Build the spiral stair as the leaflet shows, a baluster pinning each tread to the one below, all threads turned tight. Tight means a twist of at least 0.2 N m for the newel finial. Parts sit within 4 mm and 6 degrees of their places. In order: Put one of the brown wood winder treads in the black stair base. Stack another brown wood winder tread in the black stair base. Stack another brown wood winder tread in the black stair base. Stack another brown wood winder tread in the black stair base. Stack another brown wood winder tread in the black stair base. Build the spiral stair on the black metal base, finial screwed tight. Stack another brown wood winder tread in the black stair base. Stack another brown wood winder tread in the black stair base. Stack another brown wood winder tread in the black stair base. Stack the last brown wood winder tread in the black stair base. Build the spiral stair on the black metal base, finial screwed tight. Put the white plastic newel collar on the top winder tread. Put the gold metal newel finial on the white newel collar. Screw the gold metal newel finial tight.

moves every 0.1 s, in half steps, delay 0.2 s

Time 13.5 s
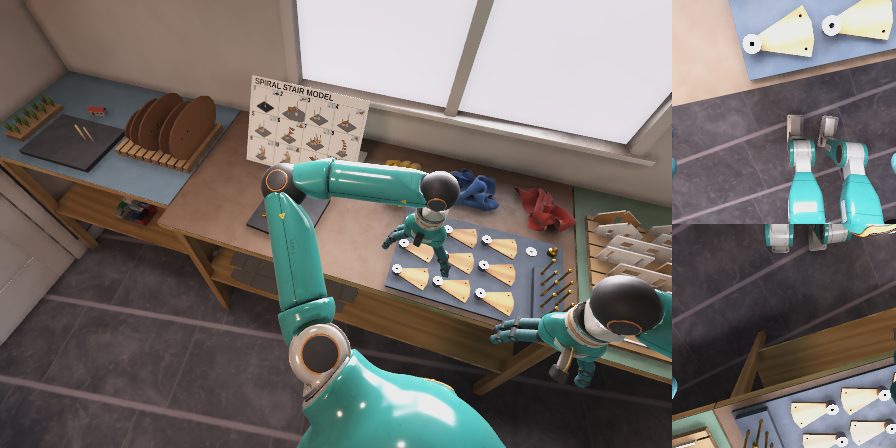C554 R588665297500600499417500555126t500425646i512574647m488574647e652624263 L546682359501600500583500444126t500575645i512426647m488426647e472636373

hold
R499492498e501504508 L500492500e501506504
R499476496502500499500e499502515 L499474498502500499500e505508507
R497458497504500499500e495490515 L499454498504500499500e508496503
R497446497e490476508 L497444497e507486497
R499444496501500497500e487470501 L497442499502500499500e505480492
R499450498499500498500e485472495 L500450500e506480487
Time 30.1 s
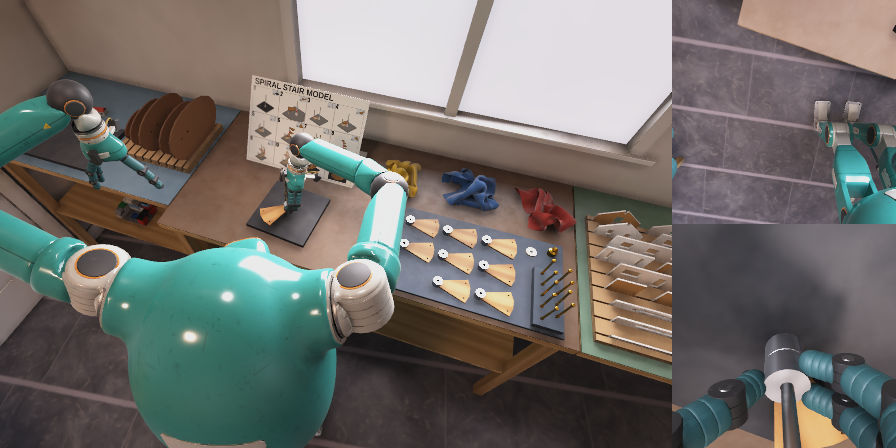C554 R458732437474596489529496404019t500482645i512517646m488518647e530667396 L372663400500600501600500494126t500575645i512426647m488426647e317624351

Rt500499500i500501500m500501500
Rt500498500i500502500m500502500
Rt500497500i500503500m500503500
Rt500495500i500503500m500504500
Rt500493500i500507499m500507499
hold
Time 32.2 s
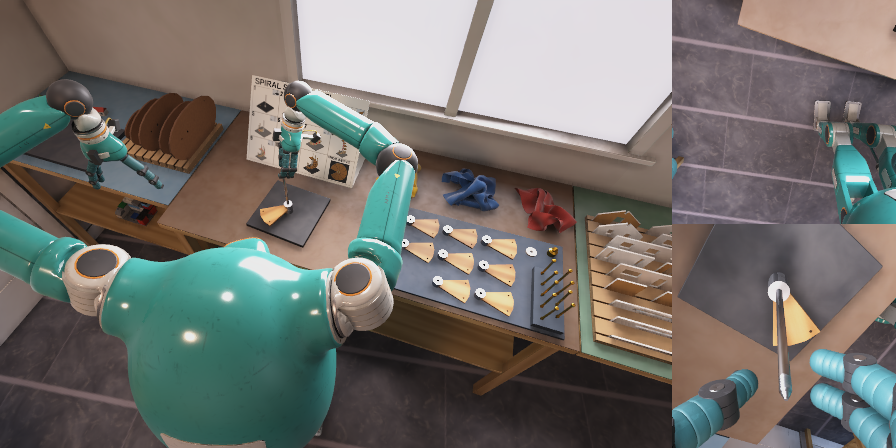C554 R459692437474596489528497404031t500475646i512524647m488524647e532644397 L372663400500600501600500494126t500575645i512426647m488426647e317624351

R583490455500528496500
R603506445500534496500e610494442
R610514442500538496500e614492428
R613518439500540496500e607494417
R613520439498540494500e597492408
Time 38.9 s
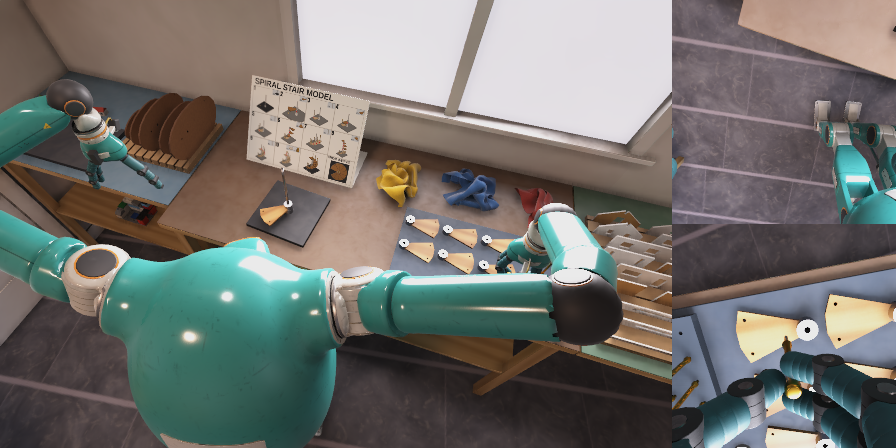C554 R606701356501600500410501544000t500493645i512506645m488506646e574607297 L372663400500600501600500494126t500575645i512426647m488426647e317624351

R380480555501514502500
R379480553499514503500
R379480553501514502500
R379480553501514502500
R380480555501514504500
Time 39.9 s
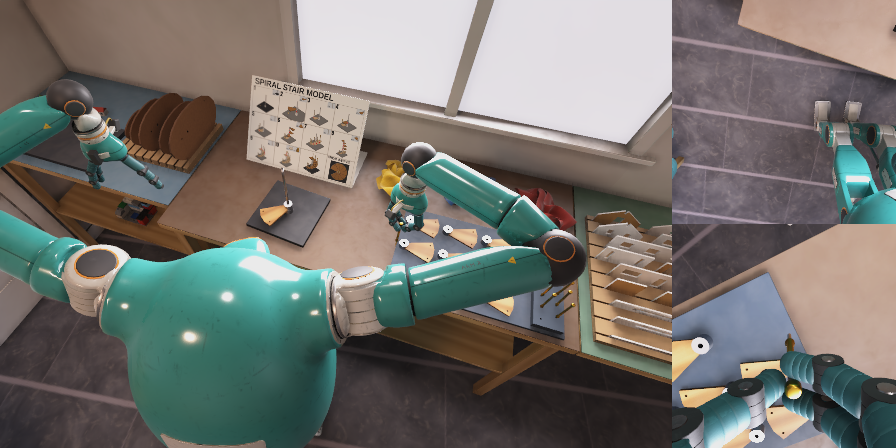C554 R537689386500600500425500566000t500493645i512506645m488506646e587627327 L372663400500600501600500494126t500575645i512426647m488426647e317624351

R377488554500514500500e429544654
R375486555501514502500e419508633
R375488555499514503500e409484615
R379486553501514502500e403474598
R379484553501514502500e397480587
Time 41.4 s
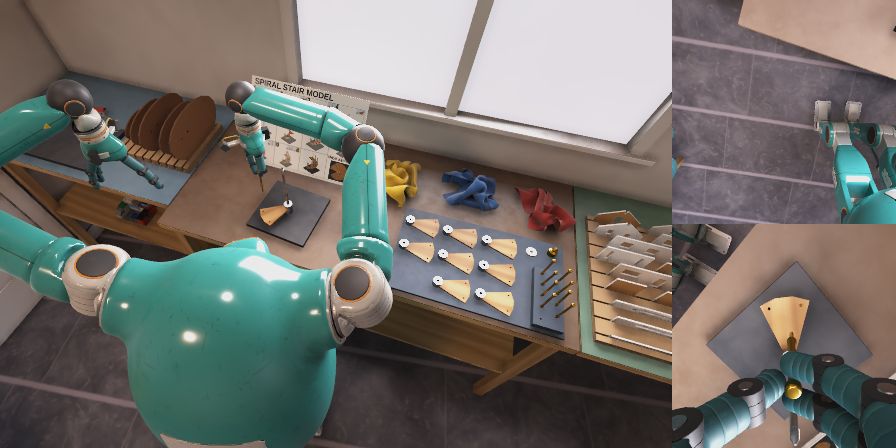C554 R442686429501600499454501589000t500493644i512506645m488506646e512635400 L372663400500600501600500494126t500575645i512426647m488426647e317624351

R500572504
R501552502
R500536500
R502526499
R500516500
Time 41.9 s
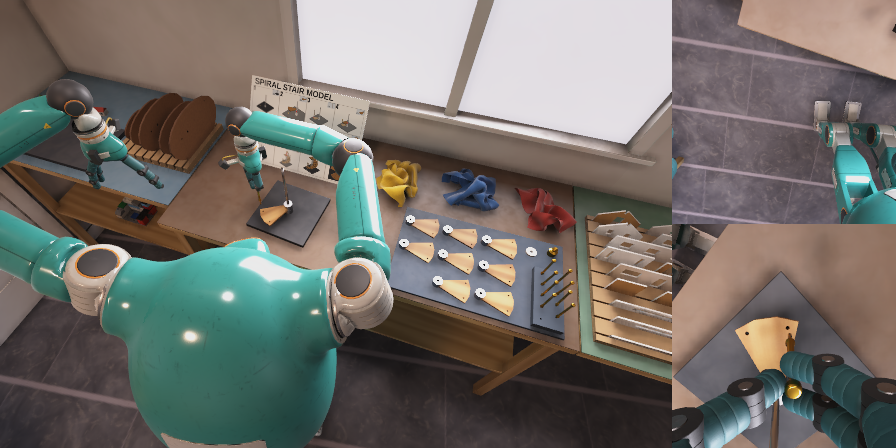C554 R438705431500600499455500590000t500493644i512506645m488506646e507645401 L372663400500600501600500494126t500575645i512426647m488426647e317624351

R500510500
hold
hold
R500500500
hold
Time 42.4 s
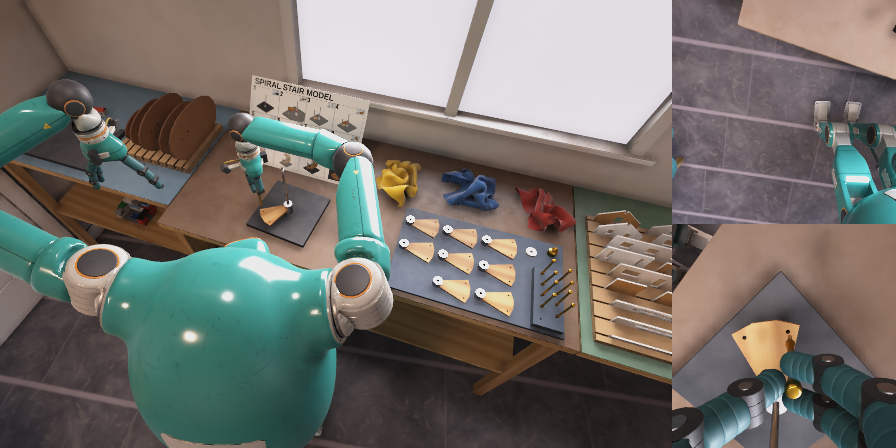C554 R438708431500600500455500589000t500493644i512506645m488506646e507648401 L372663400500600501600500494126t500575645i512426647m488426647e317624351

hold
hold
R500504500
R500508500
R502512499
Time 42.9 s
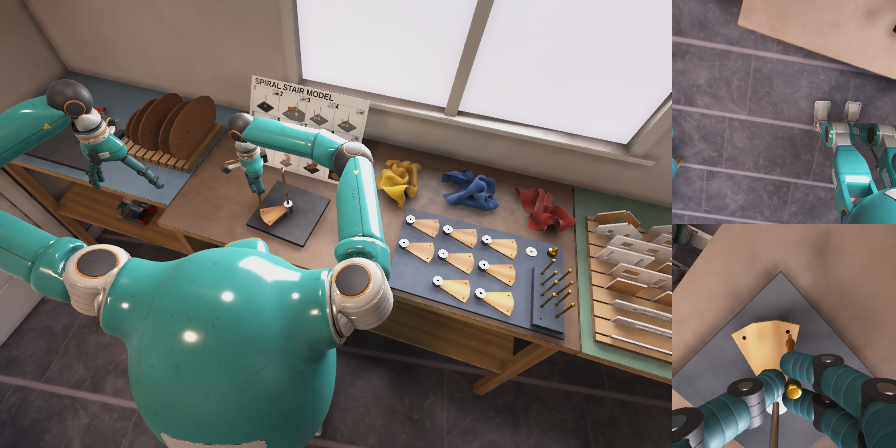C554 R438708431500600500455500589000t500493644i512506645m488506646e507648401 L372663400500600501600500494126t500575645i512426647m488426647e317624351

R502512499
R500510500
R499508498
hold
R500502500
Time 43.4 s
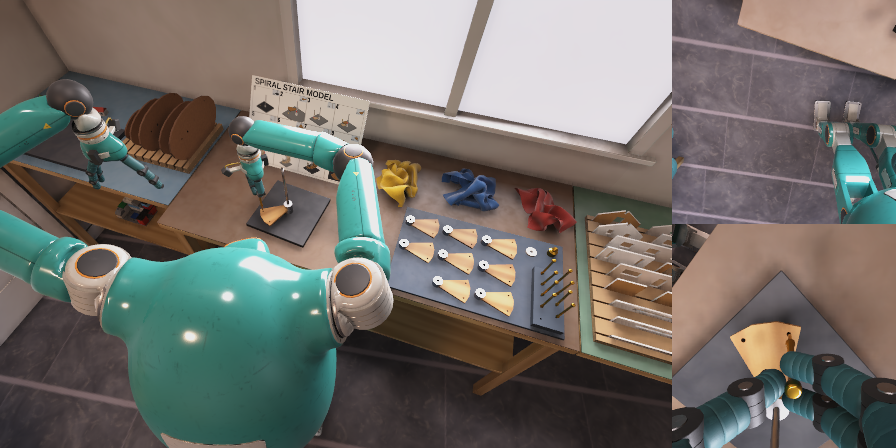C554 R439711430500600500455500589000t500493644i512506645m488506646e507650401 L372663400500600501600500494126t500575645i512426647m488426647e317624351

hold
hold
R500502500
R501504502
R501506502
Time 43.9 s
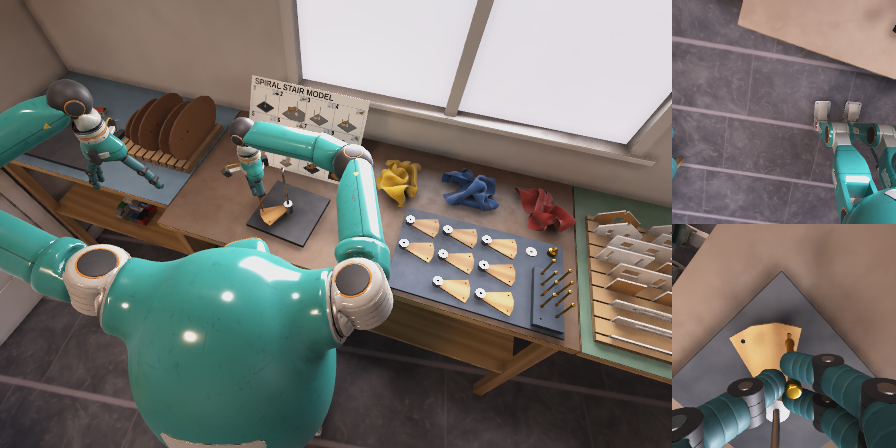C554 R439711430500600500455500589000t500493644i512506645m488506646e508650401 L372663400500600501600500494126t500575645i512426647m488426647e317624351

R503506501
R503510501
R503514501
R500512500
R500504500502500499500
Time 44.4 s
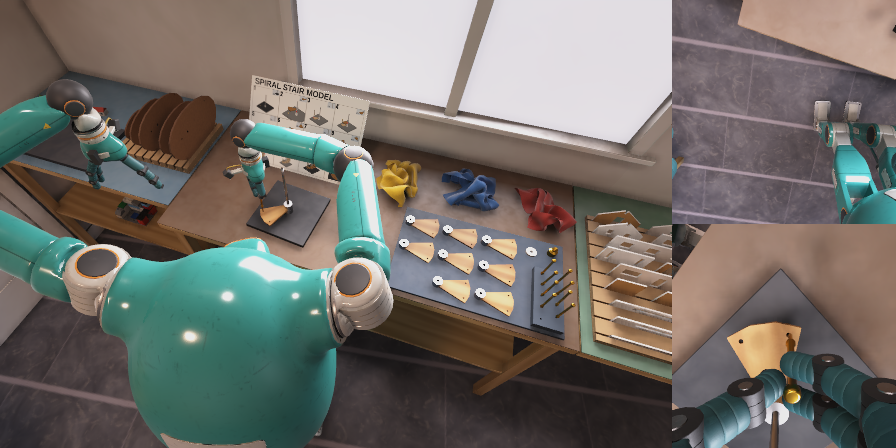C554 R439713431500600500455500589000t500493644i512506645m488506646e508651401 L372663400500600501600500494126t500575645i512426647m488426647e317624351

hold
hold
R500490500
R498482501498500501500
R498482501
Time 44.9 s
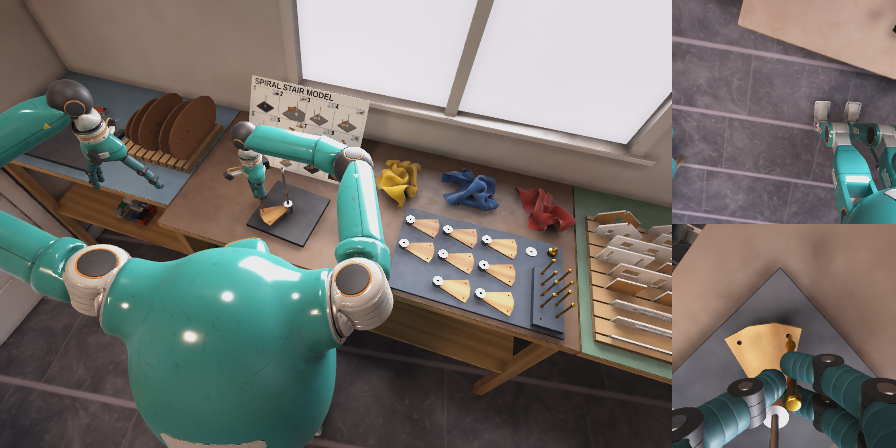C554 R439714431500600500455500589000t500493644i512506645m488506646e508652401 L372663400500600501600500494126t500575645i512426647m488426647e317624351

R497488499
R497492499
R497494499
hold
hold
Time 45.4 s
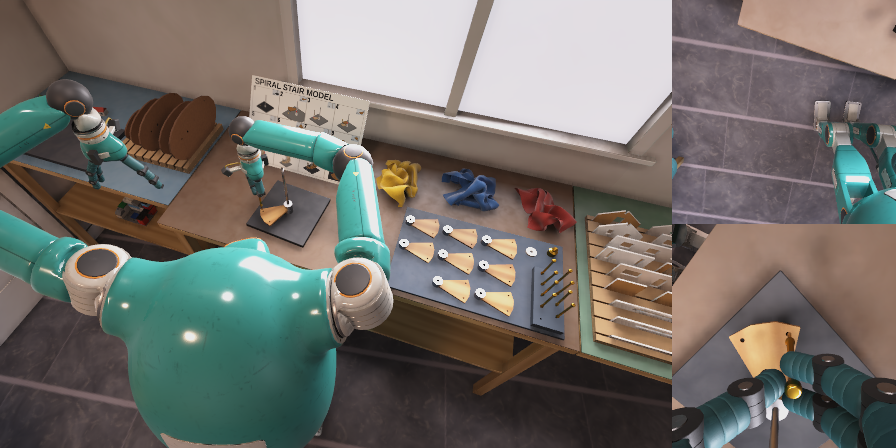C554 R439711431500600500455500589000t500493644i512506645m488506646e507650401 L372663400500600501600500494126t500575645i512426647m488426647e317624351

hold
hold
hold
hold
hold
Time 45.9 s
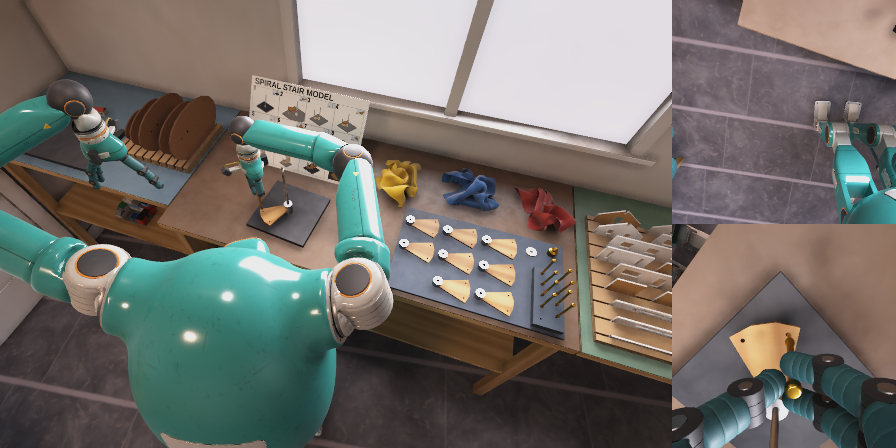C554 R438710431500600500455500589000t500493644i512506645m488506646e507650401 L372663400500600501600500494126t500575645i512426647m488426647e317624351

hold
R502504499
R502506499
R502508499
R503512501
R503514501
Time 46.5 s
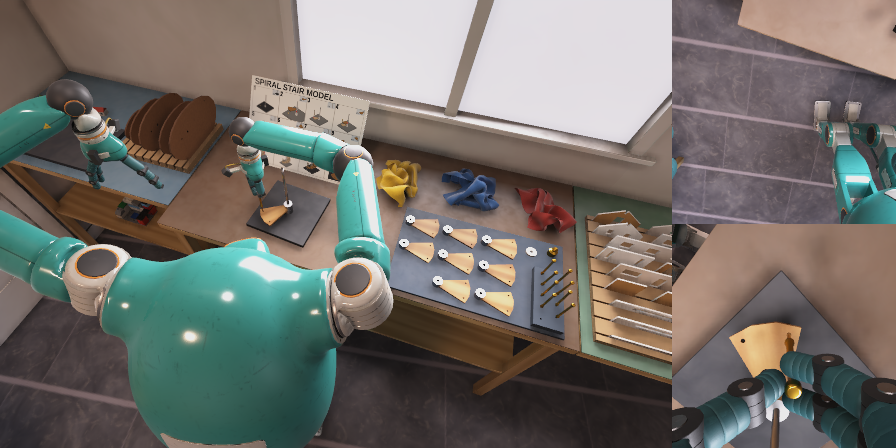C554 R439711430500600500455500589000t500493644i512506645m488506646e508650401 L372663400500600501600500494126t500575645i512426647m488426647e317624351

R502510499
hold
hold
hold
R495506508
R492512514
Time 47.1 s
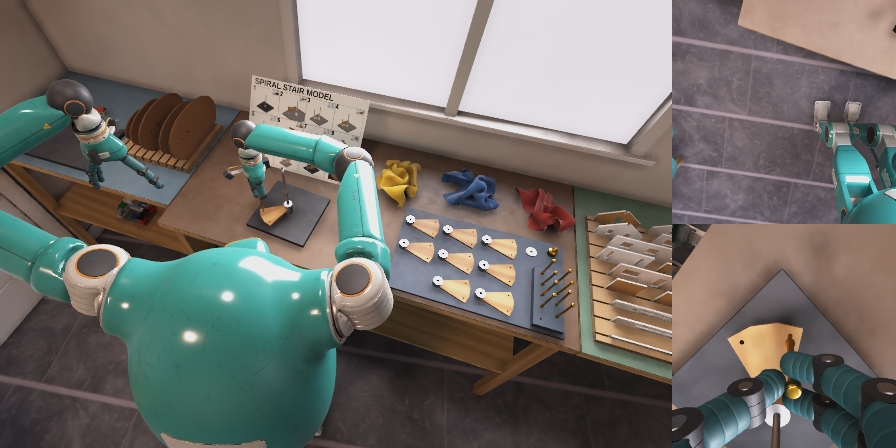C554 R439714430500600500455500589000t500493644i512506645m488506646e508652401 L372663400500600501600500494126t500575645i512426647m488426647e317624351

R494512511
R496508506
R499508503
R500510500
R500510500
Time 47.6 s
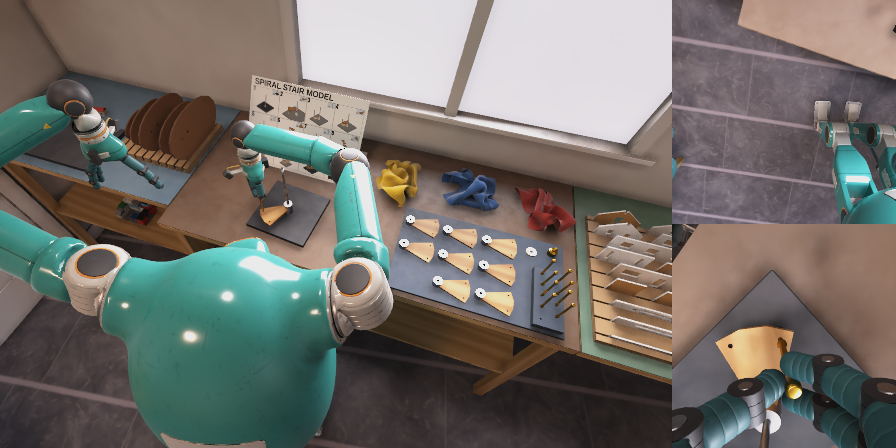C554 R438716433500600499455500589000t500493644i512506645m488506646e505653401 L372663400500600501600500494126t500575645i512426647m488426647e317624351

R499510498e499498498
R502508493
R504504488
R505504485
R506500487
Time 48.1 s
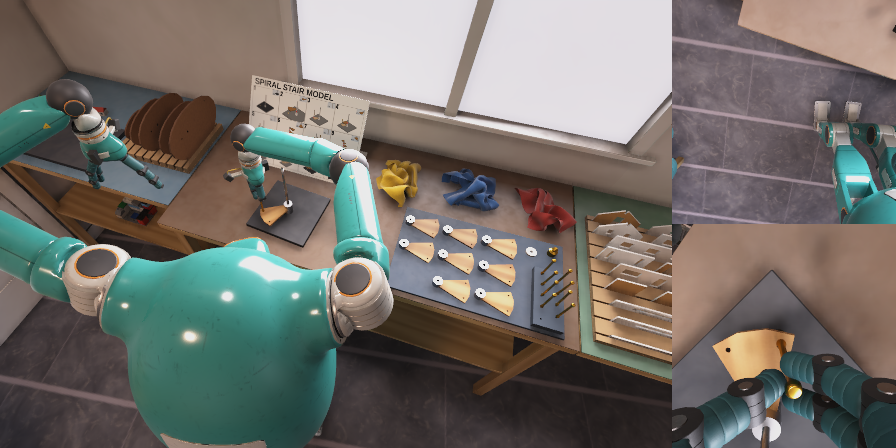C554 R438718432500600500455500589000t500493644i512506645m488506646e506653400 L372663400500600501600500494126t500575645i512426647m488426647e317624351

R504500488
R501500491
hold
hold
hold
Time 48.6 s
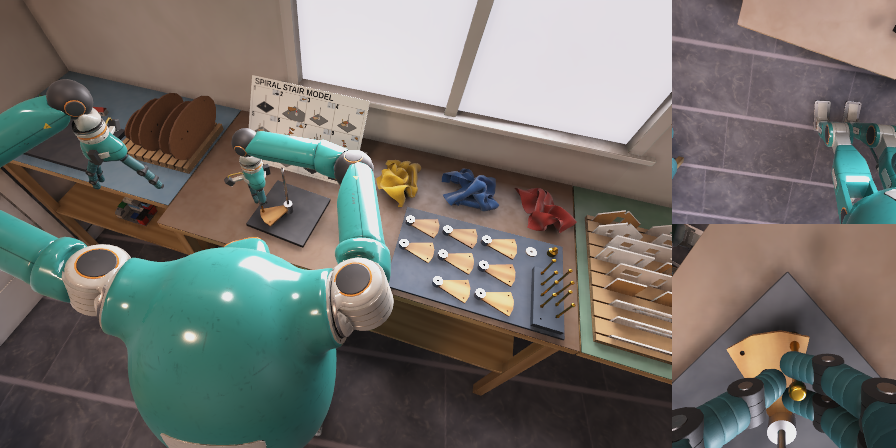C554 R439719429500600500455500589000t500493644i512506645m488506646e508654401 L372663400500600501600500494126t500575645i512426647m488426647e317624351

R500500504t500490501i500511501m500511501
R499502509t500488501i500512501m500512501
hold
hold
hold
hold
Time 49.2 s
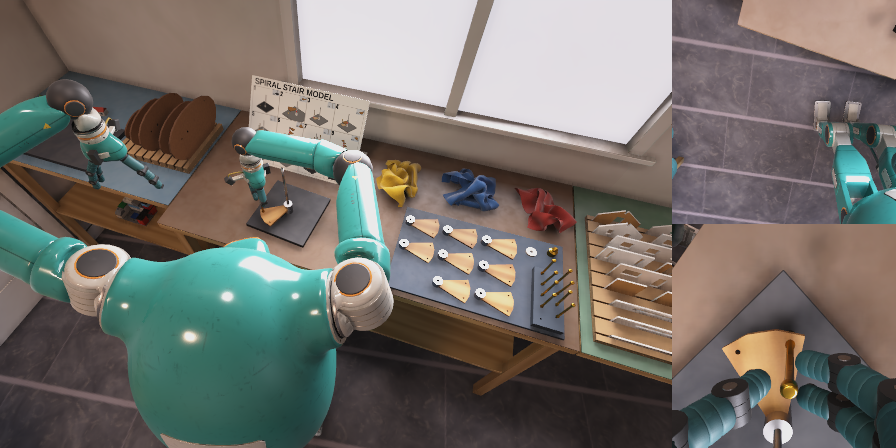C554 R439719430500600499455500589017t500482645i512516646m488516647e507654401 L372663400500600501600500494126t500575645i512426647m488426647e317624351

R500482500t500496500i500504500m500504500
R499460498t500491500i500509500m500509500
R497430499
R499406498
R502386499500502500500e502434499
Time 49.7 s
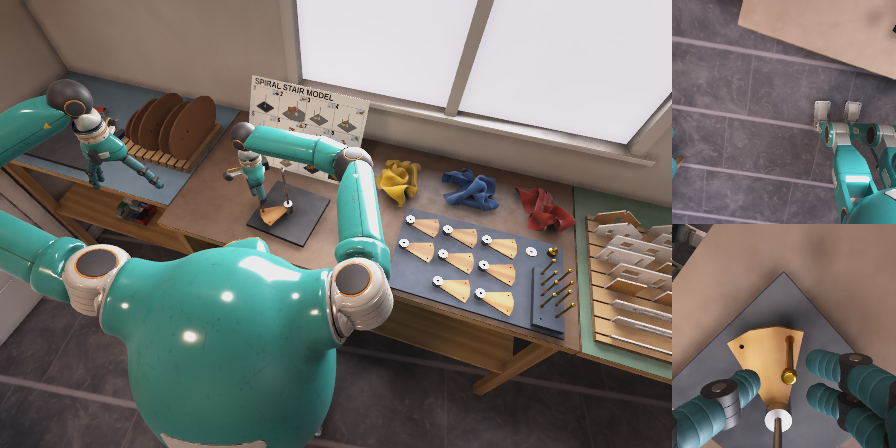C554 R439713430500600500455500589031t500475646i512523647m488523647e508652401 L372663400500600501600500494126t500575645i512426647m488426647e317624351

R509384496500504500500e505432496
R531396492501516497500e524440495
R557416486501528497500e546452493
R583450483500536496500e574472491
R602476480500540496500e590484484
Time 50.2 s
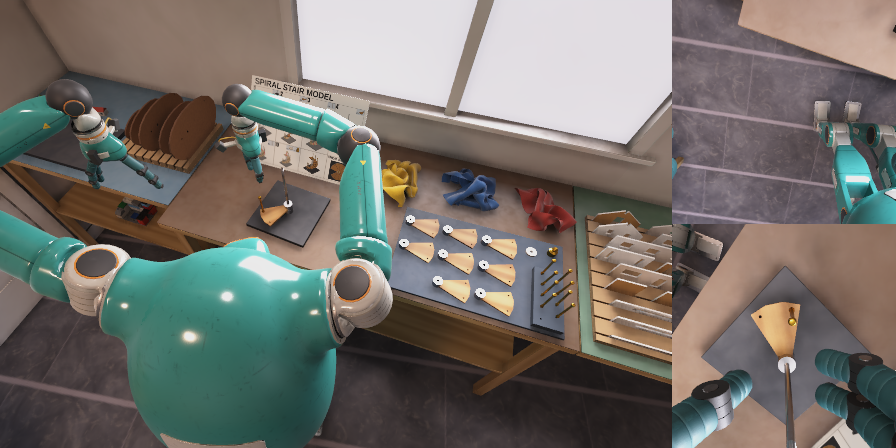C554 R443684428501600501463500593038t500472646i512527647m488527647e510636400 L372663400500600501600500494126t500575645i512426647m488426647e317624351

R615508475500542494500e603500479
R619522475500544494500e605506472
R619538475498546494500e602516465
R617542476498546494500e597516458
R617544476498544494500
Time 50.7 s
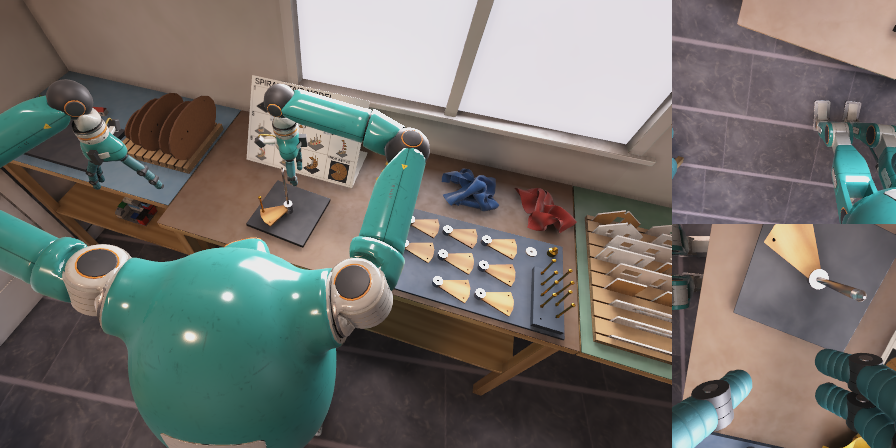C554 R472683422505600501501499600038t500472646i512527647m488527647e535633395 L372663400500600501600500494126t500575645i512426647m488426647e317624351

R617548476498544494500
R617546476498546494500
R619546475497546493500
R617546476495544493500
R617546476496544495500
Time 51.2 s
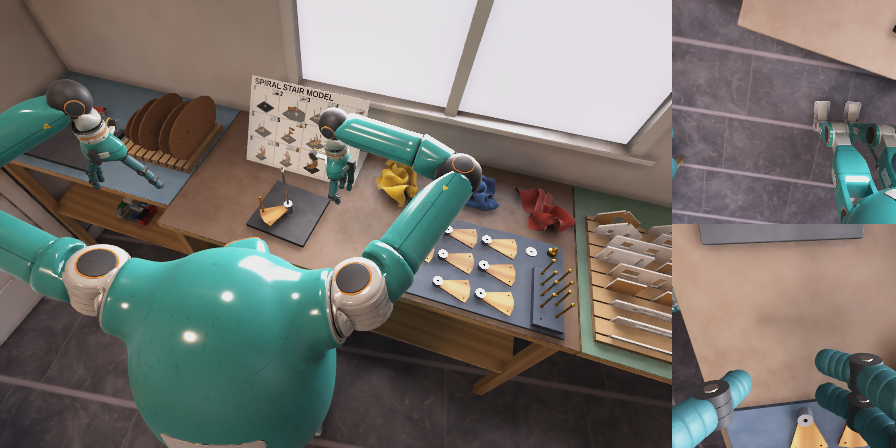C554 R504695416509599496543500590038t500472646i512527647m488527647e561637381 L372663400500600501600500494126t500575645i512426647m488426647e317624351

R617546476496544495500e557498426
R615546477496544495500
R602554480497542497500
R586562484497540497500
R560566489497534497500
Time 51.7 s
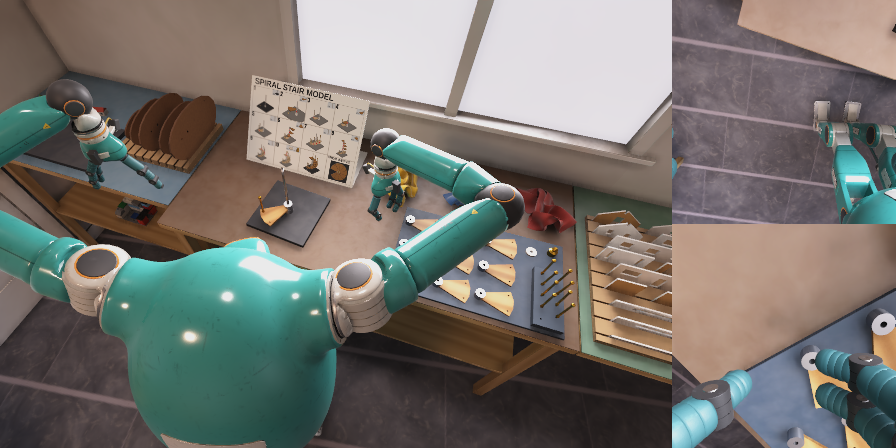C554 R536708409510599488576500565038t500472646i512527647m488527647e577639362 L372663400500600501600500494126t500575645i512426647m488426647e317624351

R538562494497526497500
R518540497499516498500
R504512499
hold
hold
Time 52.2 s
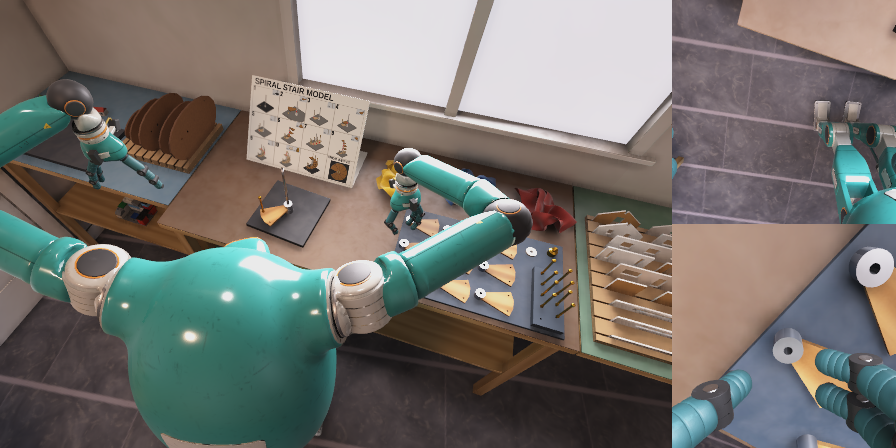C554 R548722406508598483589500545038t500472646i512527647m488527647e581643356 L372663400500600501600500494126t500575645i512426647m488426647e317624351

R507532491499498498500m500499500
R514564482t500505499i500496499m500496499
R512574482t500503500i500498500m500498500
R507564491t500506498i500495499m500495499
R503538497t500499500i500501500m500500501
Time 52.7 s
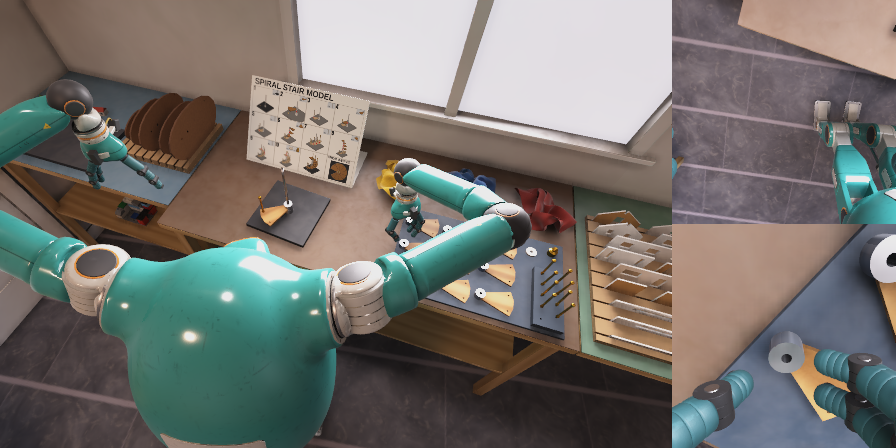C554 R549731404509598483589500546034t500474645i512525646m488525646e582646355 L372663400500600501600500494126t500575645i512426647m488426647e317624351

Rt500499500i500500501
Rt500498501i500501501m500501500
R500500500
Rt500503501i500496500m500495500
R500502500t500510500i500495500m500495500
Rt500505500i500495500m500495500
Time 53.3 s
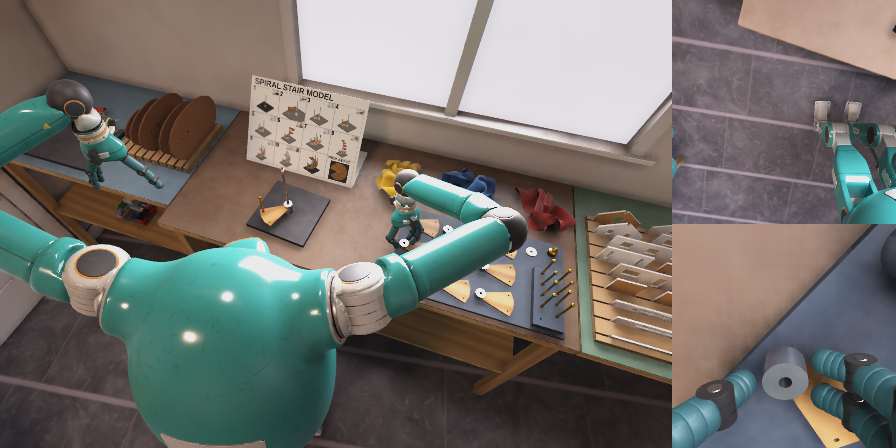C554 R550737403509598483589500546032t500475645i512524647m488524646e582649355 L372663400500600501600500494126t500575645i512426647m488426647e317624351

R500504500t500505500i500495500m500495500
Rt500501500i500494500m500499500
Rt500507497i500496498m500496498
Rt500513495i500492497m500491497
Rt500518492i500488495m500487495
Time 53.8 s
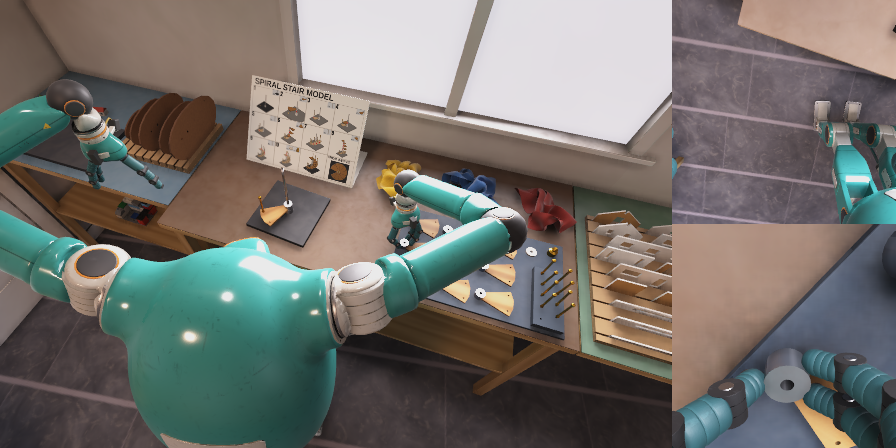C554 R550738403509598483589500546021t500481646i512519647m488519647e582650355 L372663400500600501600500494126t500575645i512426647m488426647e317624351

hold
Ri500487495
R498492501
R498482501t500516494e500484500
R500468500
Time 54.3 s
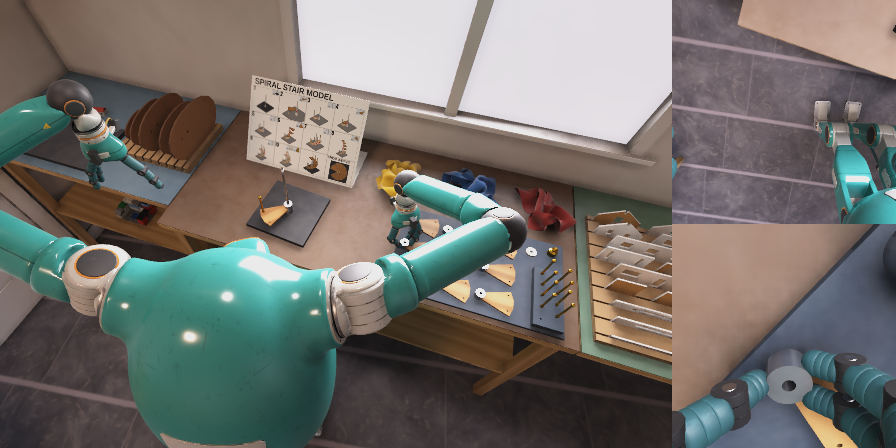C554 R550738403509598483589500546018t500483645i512518646m488518646e582650355 L372663400500600501600500494126t500575645i512426647m488426647e317624351

R500456500498496501500
R490438502498476501500
R479424506500452500500
R469426510500432500500
R466432511500420500500
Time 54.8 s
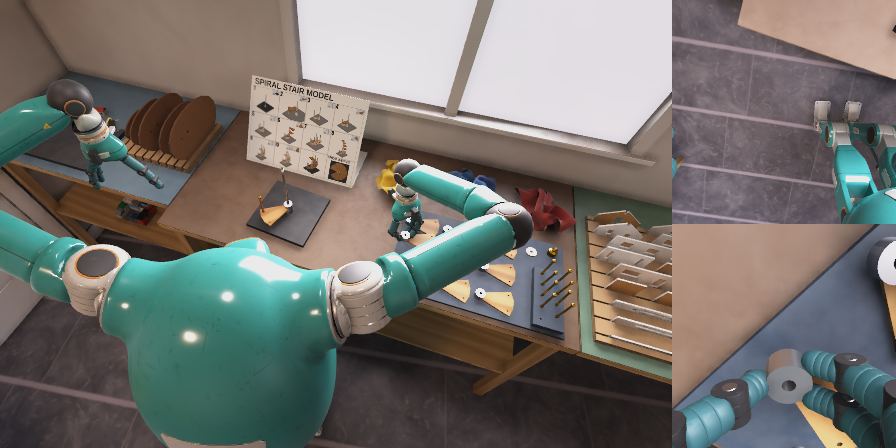C554 R548726403511598484583500556018t500483645i512518646m488518646e582645354 L372663400500600501600500494126t500575645i512426647m488426647e317624351

R462440513499418498500
R458442514500416500500
R453450516500414500500e486480520
R447458518500416500500
R442464521500416500500
